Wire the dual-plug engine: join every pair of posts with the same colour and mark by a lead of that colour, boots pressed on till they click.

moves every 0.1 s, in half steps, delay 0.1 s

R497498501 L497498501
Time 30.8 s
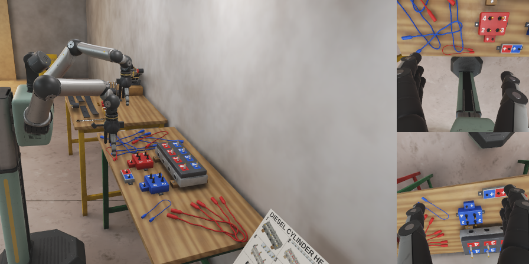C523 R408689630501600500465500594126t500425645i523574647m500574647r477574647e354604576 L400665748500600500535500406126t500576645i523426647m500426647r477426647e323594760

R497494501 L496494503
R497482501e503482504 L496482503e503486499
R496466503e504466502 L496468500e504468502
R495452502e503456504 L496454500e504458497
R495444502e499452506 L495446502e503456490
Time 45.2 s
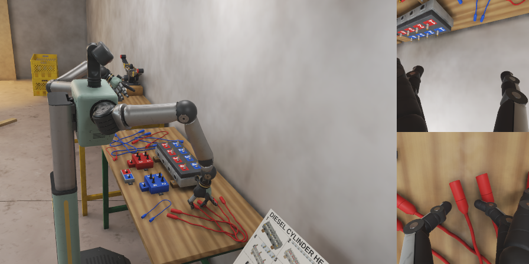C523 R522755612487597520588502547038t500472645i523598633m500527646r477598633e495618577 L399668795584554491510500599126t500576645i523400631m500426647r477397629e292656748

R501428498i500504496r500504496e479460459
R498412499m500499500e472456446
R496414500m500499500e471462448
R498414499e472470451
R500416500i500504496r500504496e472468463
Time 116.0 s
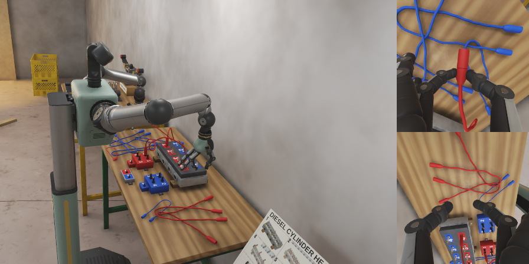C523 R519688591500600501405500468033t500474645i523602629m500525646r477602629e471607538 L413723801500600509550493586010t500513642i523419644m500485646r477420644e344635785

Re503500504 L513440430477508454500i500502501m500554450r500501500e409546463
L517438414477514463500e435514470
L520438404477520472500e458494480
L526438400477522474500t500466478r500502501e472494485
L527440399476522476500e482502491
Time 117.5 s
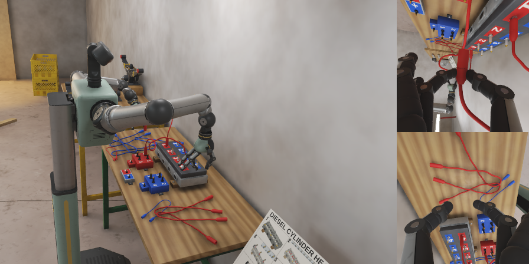C523 R520688591500600500405500468033t500474645i523602629m500525646r477602629e471607538 L435698727552552432579500561010t500513642i523421645m500485646r477423646e321646776

L516620470
L513604480
L507576488t500465476m500553453
L501548494
hold
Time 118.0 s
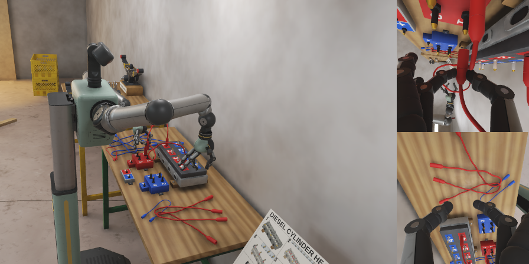C523 R520688591500600500405500468033t500474645i523602629m500525646r477602629e471607538 L440723720555550433578499563010t500513642i523421645m500485646r477423646e338645783

L495508502501498503500
hold
hold
hold
hold
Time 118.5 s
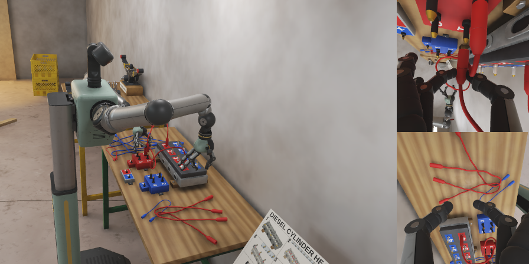C523 R520688591500600501405500468033t500474645i523602629m500525646r477602629e471607538 L440726719555551433577500563010t500513642i523421645m500485646r477423646e340645783

hold
hold
hold
hold
hold
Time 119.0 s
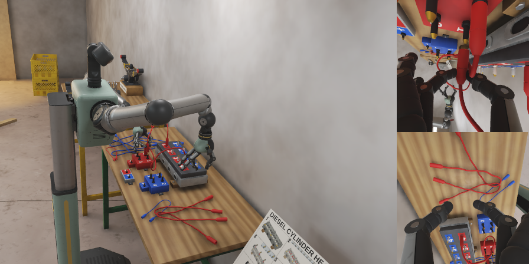C523 R520688591500600500405500468033t500474645i523602629m500525646r477602629e471607538 L440726719554551433577500563010t500513642i523421645m500485646r477423646e340645783

hold
hold
hold
hold
hold
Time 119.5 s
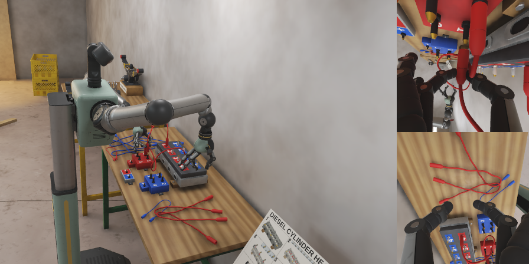C523 R520688591500600500405500468033t500474645i523602629m500525646r477602629e471607538 L440726719554551433577500563010t500513642i523421645m500485646r477423646e340645783

hold
L502506501502500505500
L504512502502500508500
L504514502502500505500
L500516500
L497518501
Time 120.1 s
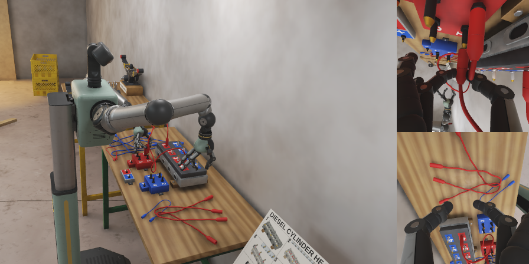C523 R520688591500600500405500468033t500474645i523602629m500525646r477602629e471607538 L441728720552554434577503563010t500513642i523421645m500485646r477423646e342645784

L496516500e507510499
L496510500e503510499
hold
hold
hold
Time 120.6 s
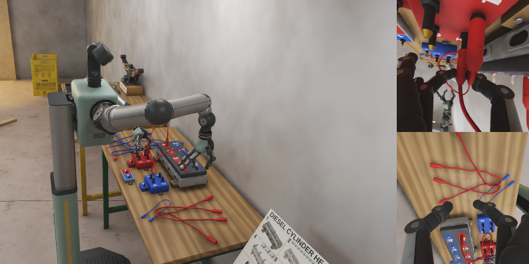C523 R520688591500600500405500468033t500474645i523602629m500525646r477602629e471607538 L441731719552554434577503563010t500512642i523421645m500485646r477423646e344646784

L497502501
L497506501
L497514501
L497522501
L497528501
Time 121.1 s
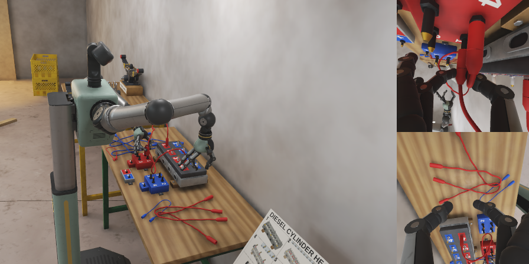C523 R520688591500600500405500468033t500474645i523602629m500525646r477602629e471607538 L441733719552554434577503563010t500512642i523421645m500485646r477423646e344647785

L497530501
L496532503
L496530503
L495524502
L496522500
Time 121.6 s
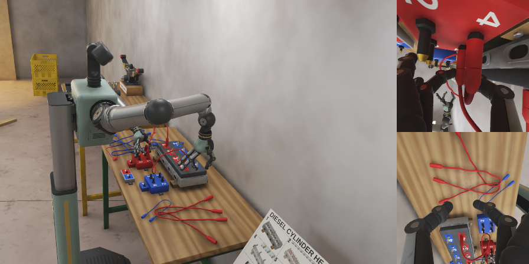C523 R519688591500600501405500468033t500474645i523602629m500525646r477602629e471607538 L441737720553553433578502563010t500512641i523421645m500484646r477423646e348648785

L496518500
L496514500
hold
hold
hold
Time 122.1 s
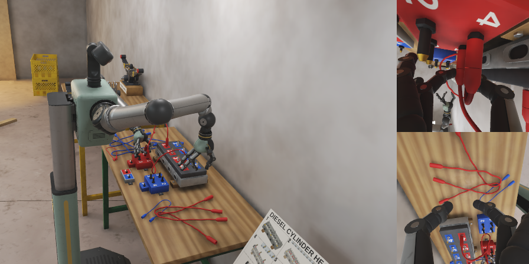C523 R520688591500600500405500468033t500474645i523602629m500525646r477602629e471607538 L441737720552553433577503563010t500512641i523421645m500484646r477423646e347648785

R507506499498496499500 L496508500
R519520499499488497500 L496504500t500466478r500499499
R531546501505474491500 L496502500t500476486i500494497m500544469r500493496
R538568502508460484500 L494500503t500496499i500484490m500517492r500483490
R536570496504452484500e508550484 L483488518t500513503i500483489m500494500r500481489
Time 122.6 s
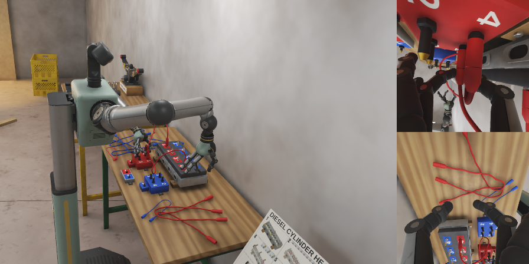C523 R524693591503600501409503459033t500474645i523602629m500525646r477602629e472609538 L441737720552554434577503563010t500512641i523420645m500484646r477421645e347648785

R530564495497450485500e514542496 L471472537t500515504i500487491m500490501r500486491
R524558497490450485500e517538502 L454450564499498497500t500515503i500488491m500488501r500488491
R521550500487450486500e520538509 L443434581497496496500t500511501m500492501
R522552501487450486500e519540508 L443424585497494496500t500504500m500497500
R526554498488452484500e512540502 L450420580497490496500t500500499
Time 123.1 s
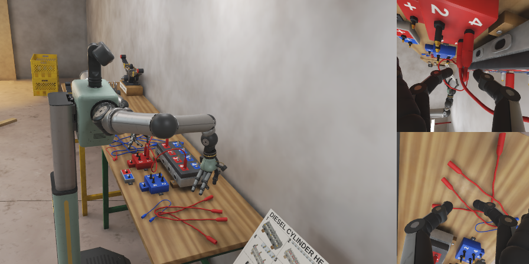C523 R533711590515599501438510422033t500474645i523602629m500525646r477602629e476620537 L433727732554553435576502565036t500528645i523399631m500475647r477399631e329644780

R530562495489450483500e507546495 L460412579497488496500t500497500m500501500e420486455
R531564496492452482500e501552489 L469408574497488496500
R533568497492454480500e496550486 L477404572498490499500t500498500
R533574497492452477500e498540492 L484398573500490500500
R529584497493454478500e499540493 L491396568502492501500
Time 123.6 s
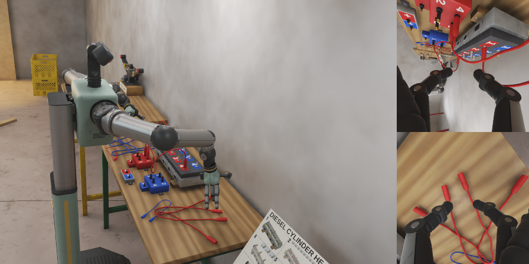C523 R542728589530595501481507402033t500474645i523602629m500525646r477602629e477633536 L423704753562551440569502572035t500527645i523397629m500475647r477397629e309641768

R524592497496460482500e497546494 L497394564504492502500
R514578496499476488500e500538500 L505392559504492502500
R504554497e504524505 L512390554503490499500
R499524502 L515394553503490499500
L513402552503490499500
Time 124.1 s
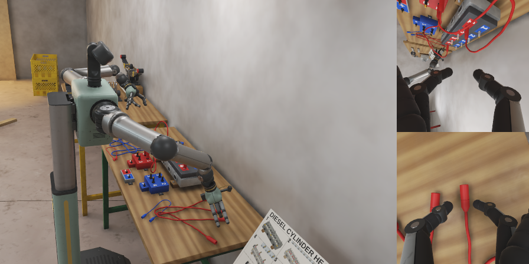C523 R548748588541591507510503400033t500474645i523602629m500525646r477602629e478642536 L423676771566553447562501578034t500527645i523397629m500475647r477397629e309640768

L508456536
L503512515500498500500
L500522504
L498508499
hold
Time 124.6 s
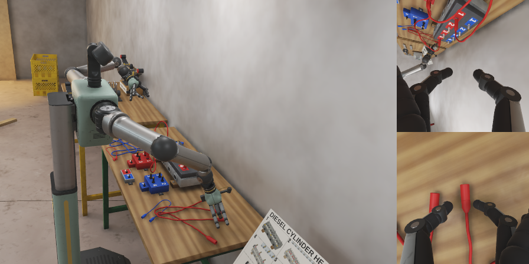C523 R548749589541591507509503400033t500474645i523602629m500525646r477602629e478643536 L425666780568554451558500581034t500527645i523397629m500475647r477397629e313639771

hold
hold
L498500499
R498502495499500497500
R498508487499502493500
R497518485501502494500
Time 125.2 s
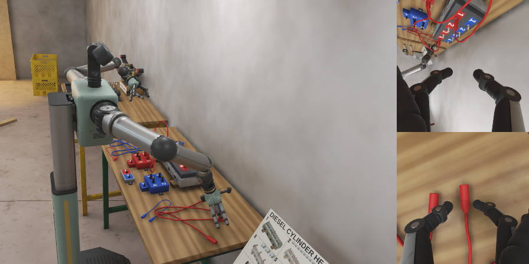C523 R548749588543590506509503400033t500474645i523602629m500525646r477602629e477643535 L425667780568554451558500581034t500527645i523397629m500475647r477397629e313639771

R496528491502502496500
R497524496
R500512500
hold
hold
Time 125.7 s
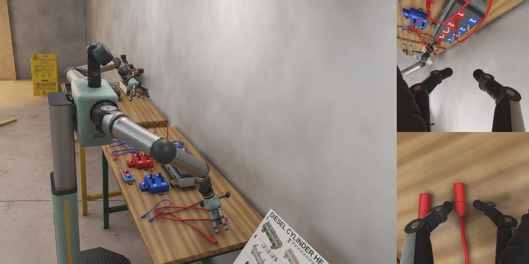C523 R548755586545589506508503400033t500474645i523602629m500525646r477602629e477645535 L426667780568554451558500581034t500527645i523397629m500475647r477397629e313639771

hold
hold
hold
R498502499
R498506499
R498508499
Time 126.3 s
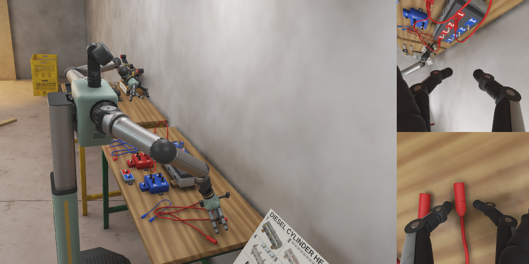C523 R548755587545589506508503400033t500474645i523602629m500525646r477602629e477645535 L425667780568554451558500581034t500527645i523397629m500475647r477397629e313639771

R498508499
R498508499
R496510498
R498498499m500500501
hold
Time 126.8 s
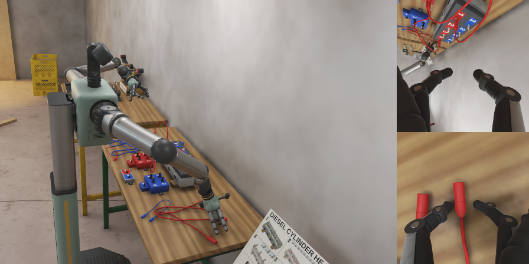C523 R548756587546589506508503400033t500474645i523602629m500525646r477602629e478646536 L425667780568554451558500581034t500527645i523397629m500475647r477397629e313639771

hold
hold
hold
hold
R496502498
R496504498t500501500i500501500m500499500
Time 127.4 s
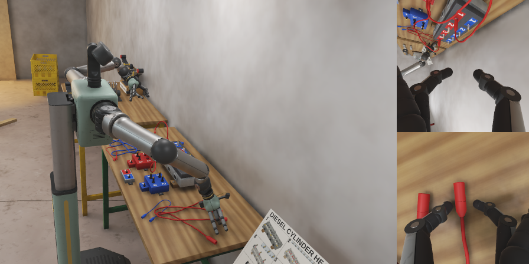C523 R548756587545589506508503400033t500474645i523602629m500525646r477602629e478646536 L425667780568554451558500581034t500527645i523397629m500475647r477397629e313639771

Rt500504500m500495500
hold
Rt500504500
R498504499t500504500m500495500
Rt500504500m500495500
Rt500504500
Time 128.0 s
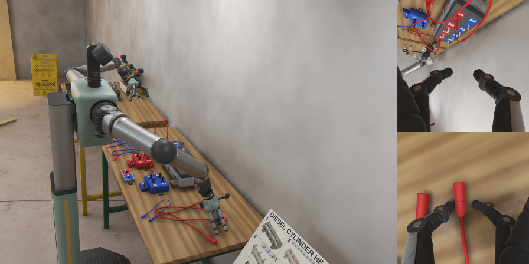C523 R548756586545589506508503400027t500478645i523603629m500522646r477602629e478646536 L425667780568554451558500581034t500527645i523397629m500475647r477397629e313639771

Rt500504500m500495500
Rt500504500m500495500
Rt500504500
Rt500504500m500495500
Rt500504500m500495500
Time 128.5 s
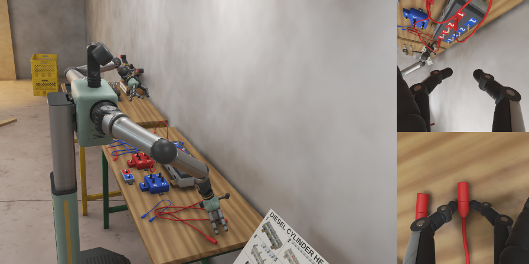C523 R548756586545589506508503400018t500483645i523603629m500518646r477602629e478646536 L425667780568554451558500581034t500527645i523397629m500475647r477397629e313639771

Rt500499500
Rt500507497i500499501m500487495r500499501
Rt500523487i500497503m500464479r500496504
Rt500537475i500494505m500450459r500494505
Rt500539472i500492506m500448454r500494505
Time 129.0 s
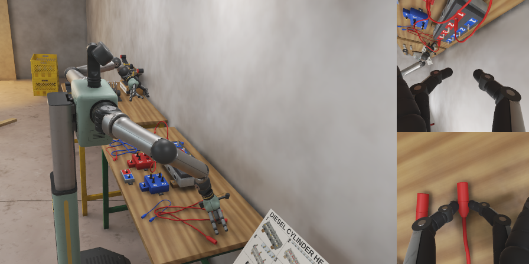C523 R548756587545589506508503400012t500485644i523602630m500515646r477601630e478646536 L425667780568554451558500581034t500527645i523397629m500475647r477397629e313639771

Ri500493505r500494505
Rt500537474i500494505r500494505
Ri500493504r500494505
Ri500493504r500493505
R497496501i500496503
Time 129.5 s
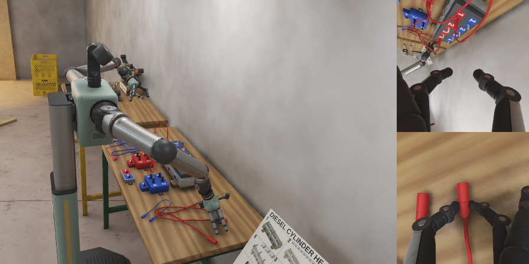C523 R548757587545589506508503400010t500487643i523593637m500515645r477595635e478646536 L425667780568554451558500581034t500527645i523397629m500475647r477397629e313639771

R489476508
R480450516
R471418525t500535477i500502499m500449458r500496503
R462396532t500530481i500499501m500454466r500494503
R458384536500498500500t500526486i500496502m500460474r500494504
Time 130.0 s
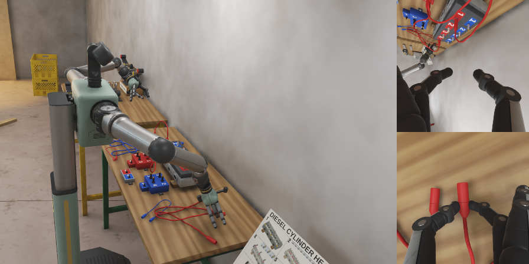C523 R544747590545589506508503400010t500487643i523589640m500515645r477589640e475643533 L426667780568554451558500581034t500527645i523397629m500475647r477397629e313639771

R458386536500498500500t500523488i500498501m500463478r500497502
R458386536503498499500t500527485m500458472r500497501
R458386536506494501500t500531481i500504497m500454466r500502499e489470492
R459386535511490501500t500534478i500506497m500451460r500503498e482472486
R459384535516486500500t500537474m500448454r500500499e473480479
